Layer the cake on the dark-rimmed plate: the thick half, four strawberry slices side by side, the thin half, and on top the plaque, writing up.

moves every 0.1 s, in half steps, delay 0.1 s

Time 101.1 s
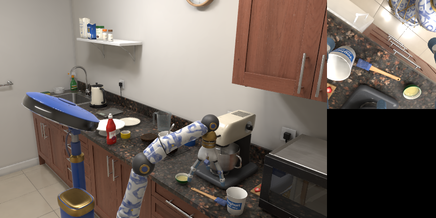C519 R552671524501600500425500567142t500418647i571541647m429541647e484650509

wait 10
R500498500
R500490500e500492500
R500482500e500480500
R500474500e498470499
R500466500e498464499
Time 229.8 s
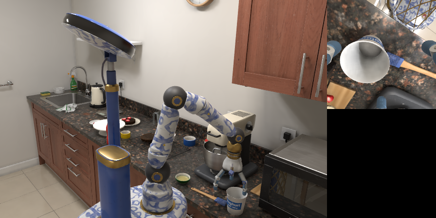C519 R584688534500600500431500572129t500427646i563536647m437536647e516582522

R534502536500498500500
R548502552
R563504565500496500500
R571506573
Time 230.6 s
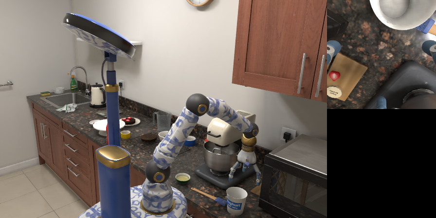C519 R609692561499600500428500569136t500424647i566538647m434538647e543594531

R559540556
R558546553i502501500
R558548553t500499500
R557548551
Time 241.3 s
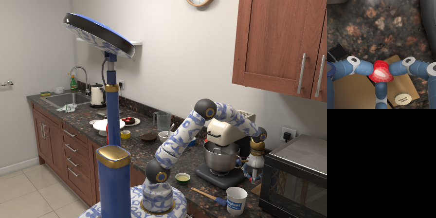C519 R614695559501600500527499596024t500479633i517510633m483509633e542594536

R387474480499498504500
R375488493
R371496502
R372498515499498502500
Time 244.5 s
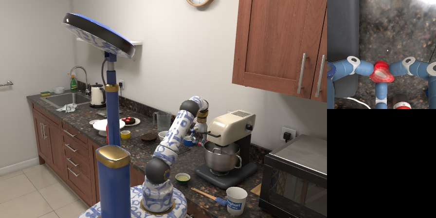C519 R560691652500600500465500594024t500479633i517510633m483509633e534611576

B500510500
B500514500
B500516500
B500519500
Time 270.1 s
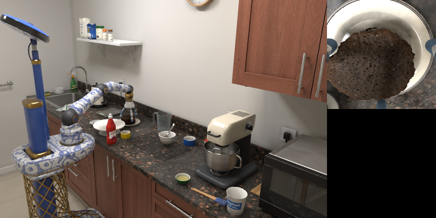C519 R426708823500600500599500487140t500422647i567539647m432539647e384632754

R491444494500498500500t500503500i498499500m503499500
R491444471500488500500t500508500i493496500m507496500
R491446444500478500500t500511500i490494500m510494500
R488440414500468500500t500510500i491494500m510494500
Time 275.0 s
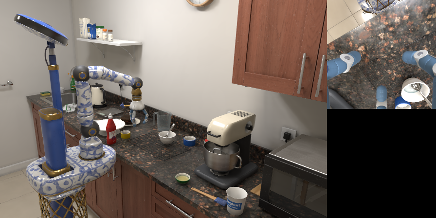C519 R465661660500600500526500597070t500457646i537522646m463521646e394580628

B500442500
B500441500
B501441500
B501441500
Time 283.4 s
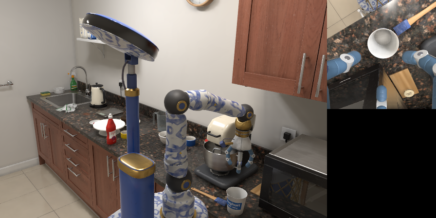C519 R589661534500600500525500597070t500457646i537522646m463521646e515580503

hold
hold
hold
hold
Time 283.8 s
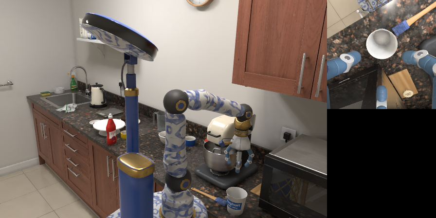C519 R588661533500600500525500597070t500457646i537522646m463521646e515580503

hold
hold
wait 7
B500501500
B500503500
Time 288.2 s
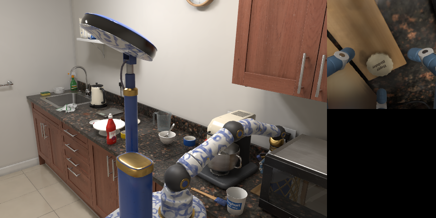C519 R652708590500600500529501596093t500445647i547527647m453527647e583629550

R505520497501504498500
R505520497
R504518499500504500500
R504518499
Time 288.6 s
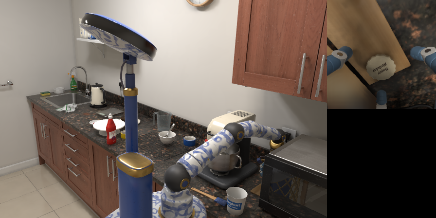C519 R653712590500600500532500595095t500444647i548528647m452528647e584631550

R504520499
R502518499
R501516498t500502500i499499500m501499500
R499510498t500507500i494497500m506496500
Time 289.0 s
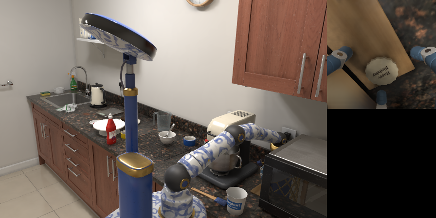C519 R653716589500600500533500595095t500444647i548528647m452528647e585633550

R498504499t500512499i490494499m510494499
R496500499t500511499i490495499m509495499
R494500498i489494499m512493499
R494500498t500516497i476486494m525485494
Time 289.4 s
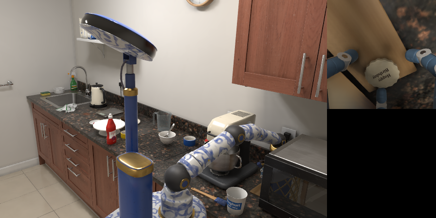C519 R653717589500600500532500595075t500455646i540523646m459524646e585633550

R496500499t500522494i469482489m533481488
R496500499t500513497i481489494m520489493
R494500500t500509497i495498497m507494495
Rt500499500i502502499m499499498
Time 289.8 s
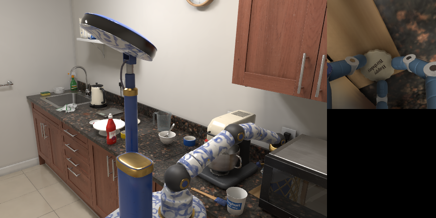C519 R652717589500600499532500595041t500467644i522512642m477515643e584631550

Rt500492501i510507501m490504500
R500504500t500490502i513508502m488505501
Ri512507503m488506503
Rt500493502i508504503m493504503
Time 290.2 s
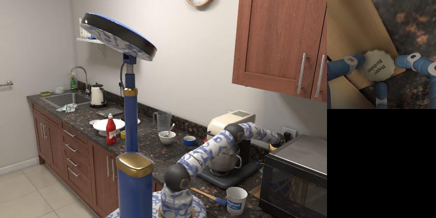C519 R652717589500600499532501595060t500460645i532518643m468518643e584631550

R500498500t500495502i505503503m495503504
R500492500t500497501i503502502m497502502
R500488500
R501488496500504500500
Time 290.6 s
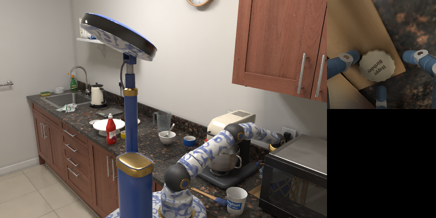C519 R652716589500600500533500595074t500454647i539522647m461522646e584631550

R500490494500506500500t500503499i498499498m503498497
R500494494500506500500t500505496i496497495m505498495
R500498494500506500500t500505495i496498495
R501500496t500507499i492495499m508496499
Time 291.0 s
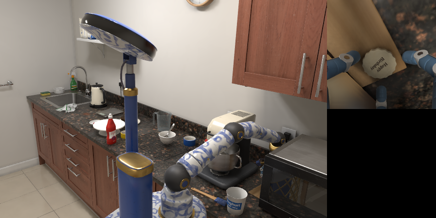C519 R652715588500600500536500593066t500458644i535520643m465520643e584629549

R501498498500502500500t500501498i499500499m500500499
Rt500500499
hold
hold
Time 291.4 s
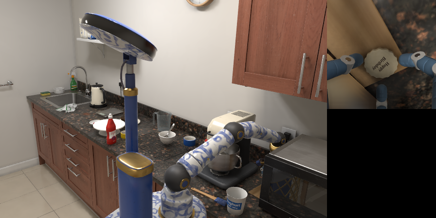C519 R652715588500600500538500593061t500461642i533519642m467519641e584629549

R500506500
R500512500i501500500
R502516501
R502516501
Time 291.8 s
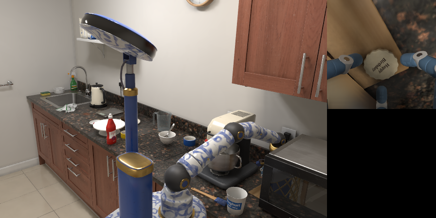C519 R652716588500600500538500593062t500461641i534520642m466520641e584630550

R500516500
R500512500
R501510498
Rt500502498i498499497m503498497
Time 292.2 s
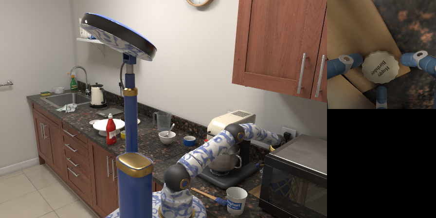C519 R652718588500600500538500593063t500461641i534519641m466520641e585631550

Rt500505494i495498494m505497494
R500510500i495497494
R499508502i496498494m504498494
R500506500i496497497m504498497
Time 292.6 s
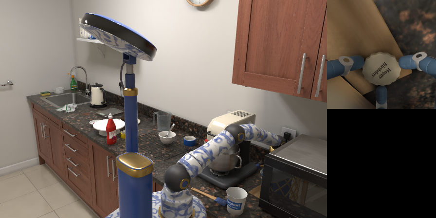C519 R652720588500600499538501593053t500465636i530517635m471517635e585632550

Rt500498504i500500501m504498498
R500506500t500499504i498499500m501499500
R501506502498500501500t500503502i495497498m504498499
R501506502495500503500t500503501i494497497m504498499
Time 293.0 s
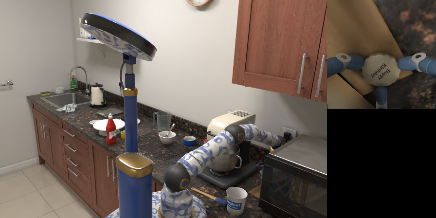C519 R652720587500600499538501593051t500464637i529517635m473516633e585633550

R501506502493500502500t500505497i494496496m506497497
R502504501493500504500t500506497i494497497
R502502501493500502500
R500502500495500503500t500504498i494498498
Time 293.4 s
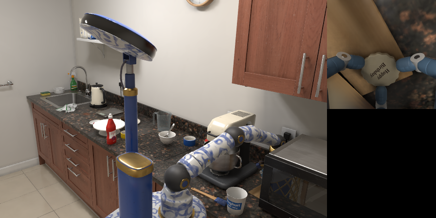C519 R652720588497600493538507592048t500466636i528515633m474515632e586637552

hold
hold
R500494500
R498486501t500505498i492497497m507497497
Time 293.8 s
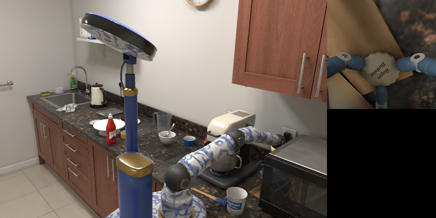C519 R652720588497600492537509592048t500466636i527515633m474515632e586638552

R491474502t500506498i492496497m508496497
R484464500
R472458490t500507498i491495497m509494496
R459456476500498500500
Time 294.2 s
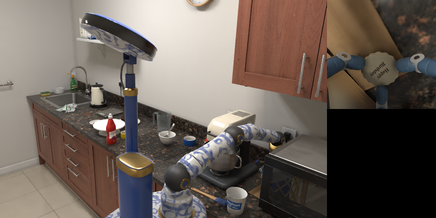C519 R650714587497600492537509592047t500466636i527515633m474515632e583630551

R441454457
R428456443500498500500
R424456438500496500500
R422456435498496501500
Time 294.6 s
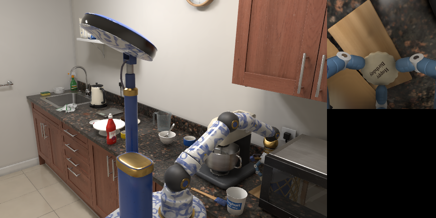C519 R637704578498600493536508593047t500465637i526515633m474515632e571608544

R422456435
R422456437499498502500
R417458440499496502500
R411464447
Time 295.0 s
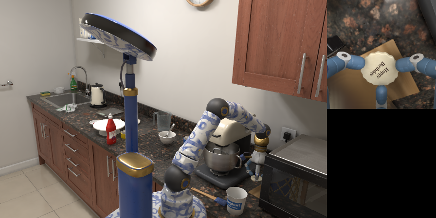C519 R620695564498600493534507594047t500465637i526515633m474515632e555593533

R398474462497498503500
R386482477
R378490490
R374496499
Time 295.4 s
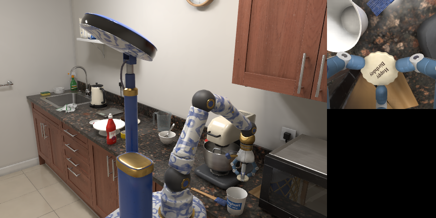C519 R597690556498600492533508594047t500465637i526515633m474515632e538584523

R377498512
R379498527
R385500548499500502500
R395500565
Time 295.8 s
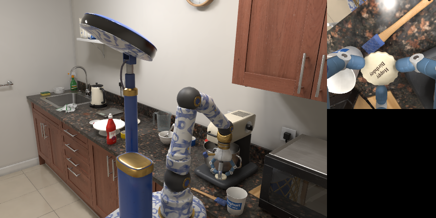C519 R570690560498600492533508594047t500465637i526515633m474515632e526581516

R406500580499500502500
R411500590
R414500597
R419498600
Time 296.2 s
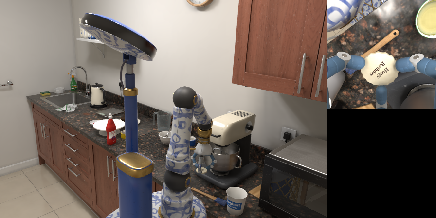C519 R549690577498600491533509594047t500465637i526515633m474515632e526582522

R433498610
R449500619502502501500
R476500626502508501500
R500500629501514502500
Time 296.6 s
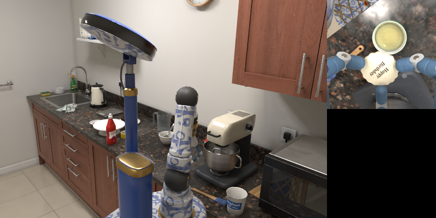C519 R536690601498600491534509594047t500465637i526515633m474515632e529587540

R525502627502516501500
R545502624502514501500
R554500620504514501500t500508496i492496496m508494495
R558500615504516501500
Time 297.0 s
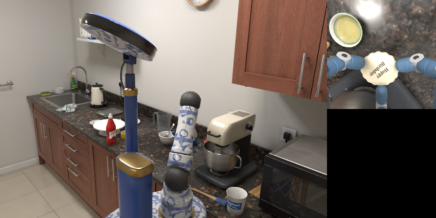C519 R542690627496599491543510590047t500465637i526515633m474515632e536600560

R554502606502514499500
R546502591502512499500
R534502565502508499500
R522502539502506499500
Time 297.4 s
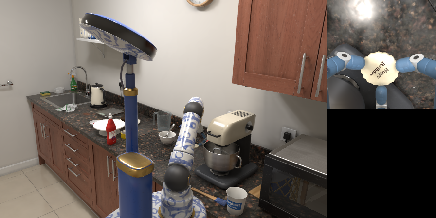C519 R552690648495600492552510585047t500465636i526515633m474515632e540618575

R511502520
hold
hold
R500498500
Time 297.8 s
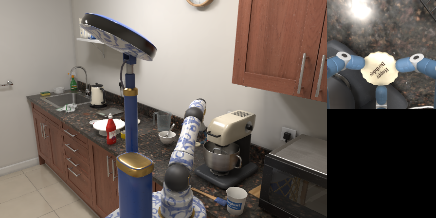C519 R554690652496600493553509584047t500465636i526515633m474515632e540621577

hold
hold
hold
R500498500
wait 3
B500501500
B500503500
B500505500
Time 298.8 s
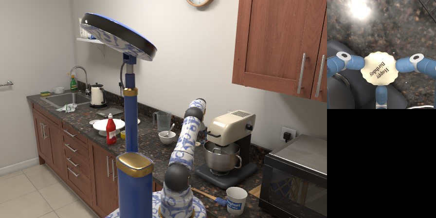C519 R554690652496600493553508584047t500465636i526515633m474515632e540621577

B500507500
B500510500
B500513500
B500516500
